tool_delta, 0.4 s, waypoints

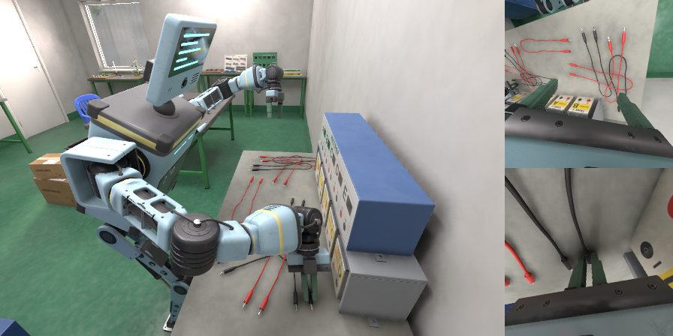R 142 628 372, 4 86 -51, 100 -6 -3, 11. L 105 374 1148, 0 94 -34, 50 30 81, 110. Base. Camera 1444, -1 51 86, 100 3 0

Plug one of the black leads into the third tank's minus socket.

R501504501498501499489 L497501501500500500500 B500500500
